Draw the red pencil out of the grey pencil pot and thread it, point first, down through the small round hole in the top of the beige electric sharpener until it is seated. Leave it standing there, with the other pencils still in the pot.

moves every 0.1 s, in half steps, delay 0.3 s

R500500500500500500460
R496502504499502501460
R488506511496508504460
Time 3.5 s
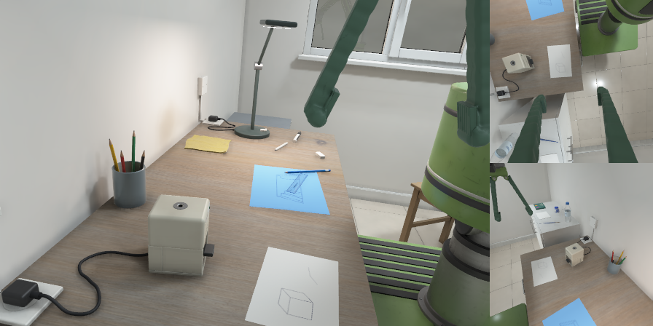C522 R542525342500600500598500482140e610391388

R473514524491516508500
R457522541487526512500
R440530559483534517460
R428534569480542523460
R421538576480546526460
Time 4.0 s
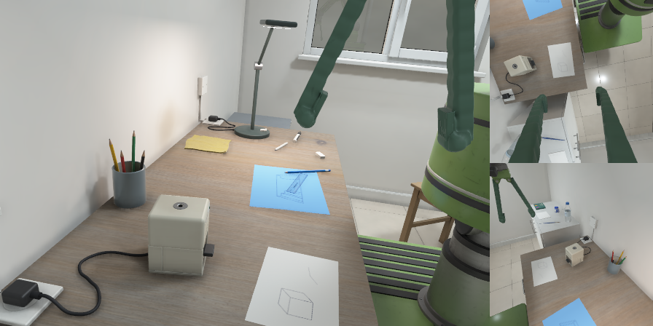C522 R538528346495600495596503473129e609391391

R419538580481546527460
R417538582483546529460
R417538582484546530460
R419540583487544530460
R417540584490542531460
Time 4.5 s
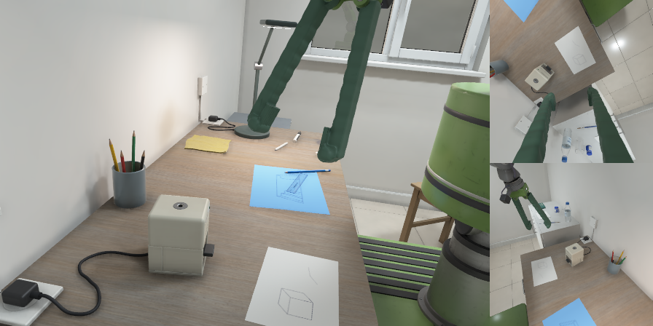C522 R517538366470594484575513435085e605390401

R417540587491538532460
R417540593492538534462
R417540587494536535500
R417540584496534538500
R417538584498534540500
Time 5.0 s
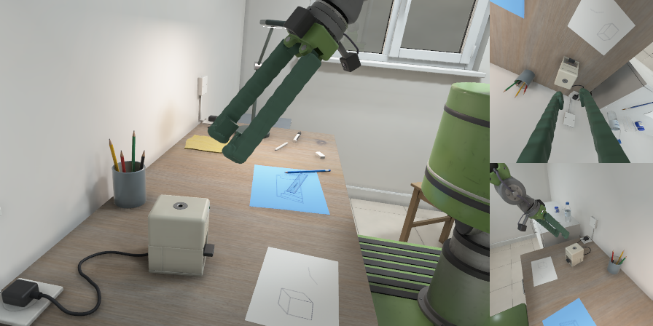C522 R494548389440580491539519410040e593397406

R417536584496534541500
R419536583499530544500
R419536580502528547500
R426534574500526545500
R441528560502520541500
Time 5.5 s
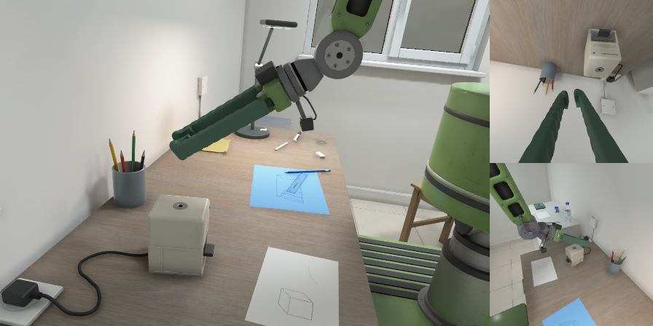C522 R471559414417555511501522402016e572418409

R462520545502514533500
R479514527502510523500
R489506512501506513500
R497502503
R500500500501500501500
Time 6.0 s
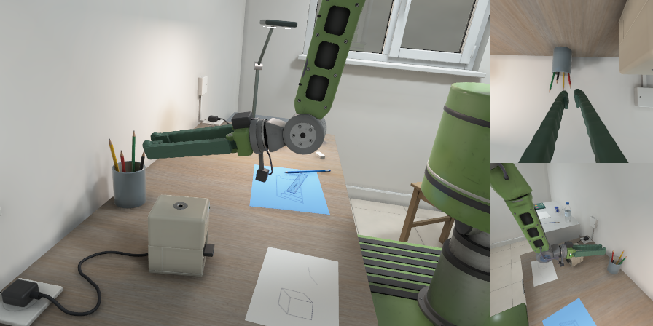C522 R456566431407524528476519405016e556451410

hold
hold
hold
hold
R490508504
R477518507
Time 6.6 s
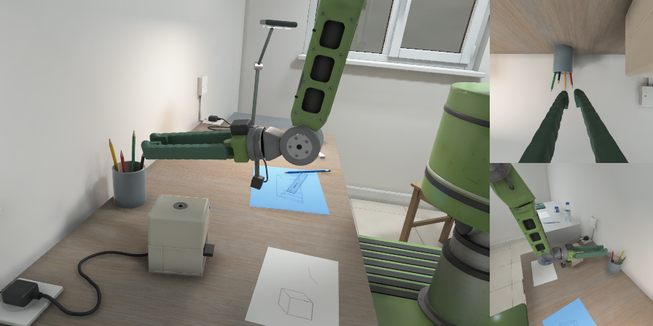C522 R455566432407520530474518405016e555456410

R462532512
R451540517
R449542518
R451538517501498499500
R457530514
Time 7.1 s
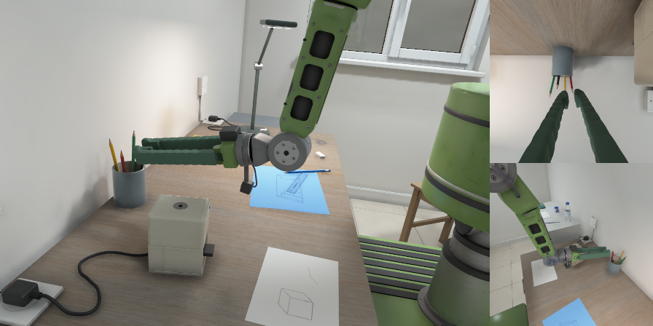C522 R449572434407519530473518405016e554461411

R464520511
R474512507
R486508505
R493502504
hold
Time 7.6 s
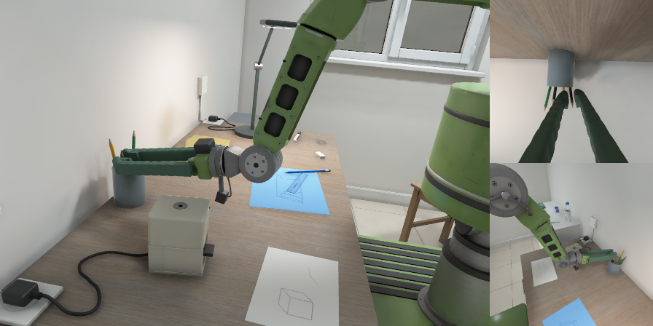C522 R437580438407519530474519405016e552475416

hold
R500500500500500500484
hold
hold
hold
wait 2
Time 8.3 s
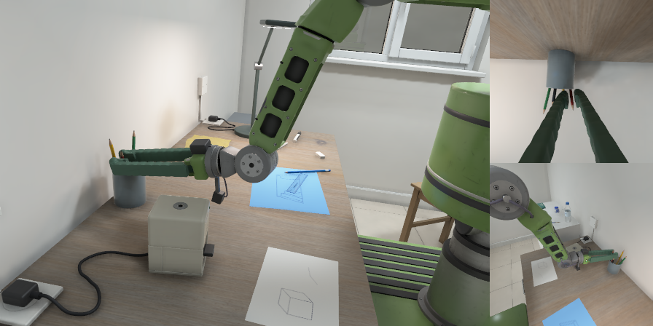C522 R435580439406520530474519405016e552476416

hold
hold
hold
hold
R500490497
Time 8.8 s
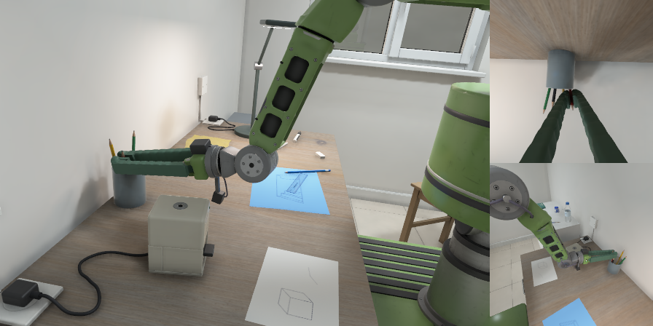C522 R435580439406520529474519405003e552476416

R500476497
R499452496
R499434493
R498420491
R500414492
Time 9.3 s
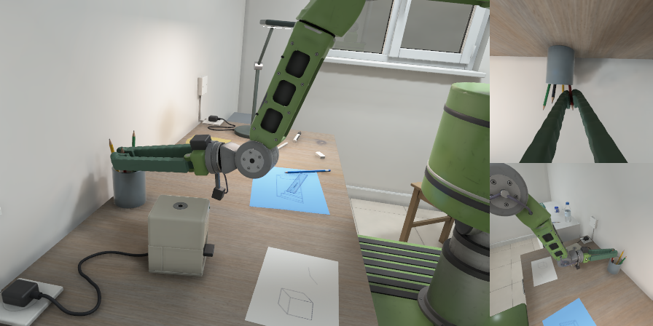C522 R435577439406520529474519405003e552474416

R506418486497502500500
R514426480
R532446464494504500500
R552466451490506501500
R570480437487508501500
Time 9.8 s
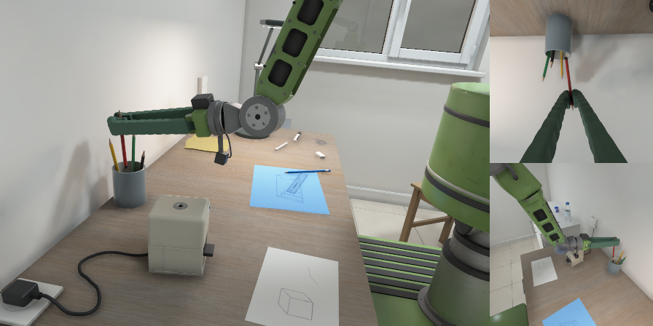C522 R436554435407520529474518405003e556453415

R579490430487508501500
R585494427490508501500
R585496427491508502500
R583498428490506504500
R579500432491506502500
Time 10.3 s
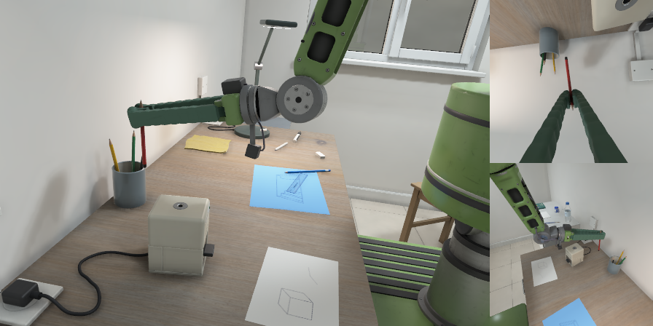C522 R454547419408524531470508405003e562438402

R564504446494504502500
R549510459497504503500
R530512476
R513510488
R504504496
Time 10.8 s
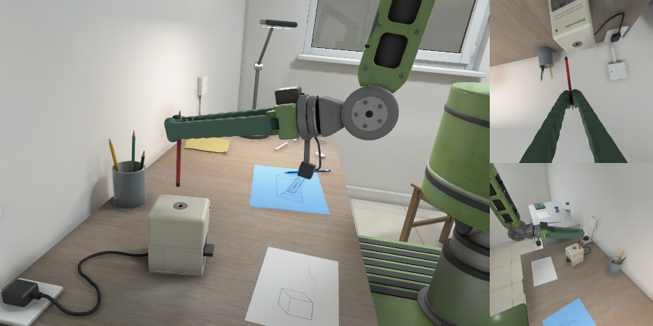C522 R474547402409524534465500406003e570433384

R501502499
hold
hold
hold
hold
hold
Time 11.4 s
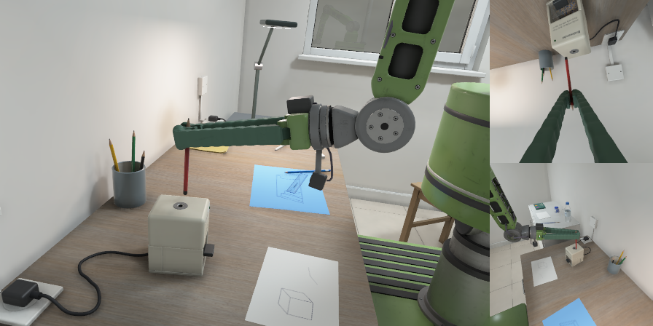C522 R477549399409524534465500406003e571435380

R500506500
R500516500
R500524500502500506500
R500530500505500512500
R500536500507500517500
R499546501507500520500
R499550501509498522500
R501548499507498523500
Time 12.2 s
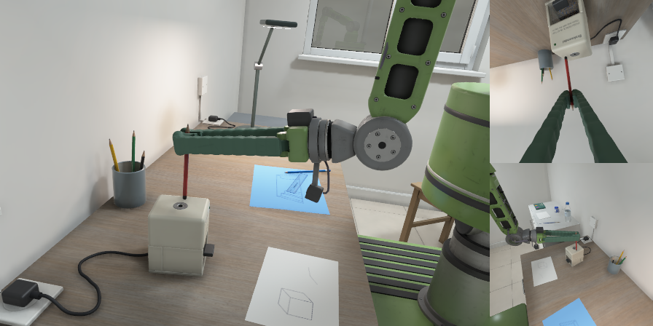C522 R477552399408518535465500407004e569442378

R504540499506498519500
R503532500506498513500
R503516503502500506500
R501502501497500503500
R500488500486502505500
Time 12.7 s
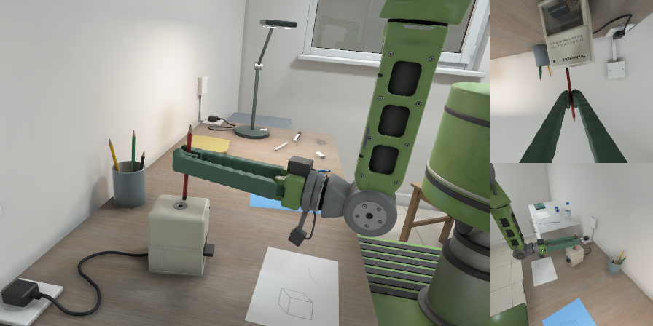C522 R477560399407496536464499407003e564467374

R500478500469504514500
R500482497452506524500
R496492496439508533500
R497496497433508536500
R499498496431506537500
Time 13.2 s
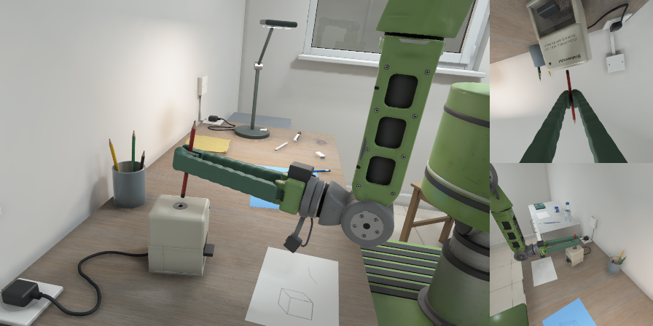C522 R477558399408492538464486408002e564469373

R500498497431506540500
R497498497432506541500
R499498496434506543500
R500500497435506544500
R497500497435506547500
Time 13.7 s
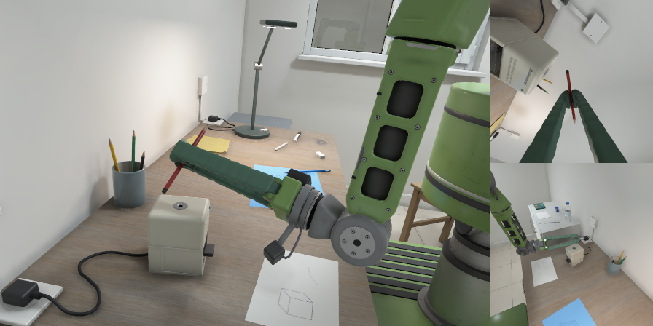C522 R477557398414488550475424440002e567473368

R497498497435506547500
R499500496438506547500
R500500497439506549500
R499500499439506552500
R497498497440508553500
